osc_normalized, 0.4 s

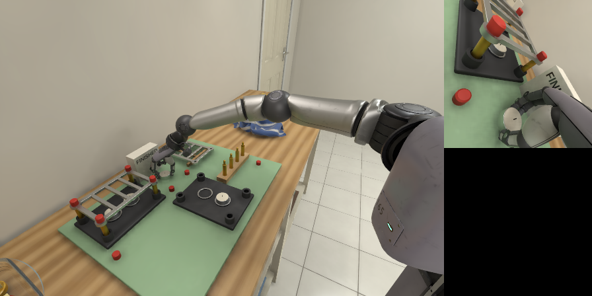R 690 -226 28, 0 0 -100, 93 37 0, 32, tips 13 16 105, 20 61 106, 5 60 106, -9 34 51. Base. Camera 329 312 497, 22 -83 -51, -97 -25 -2

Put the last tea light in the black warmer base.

[-0.346, 0.125, 0.138, 0.000, 0.000, 0.000, 0.58, 0.000, 0.000, 0.000, 0.000, 0.000, 0.000, 0.000, 0.000, 0.000, 0.000, 0.006, -0.010, 0.000, 0.000, 0.000]
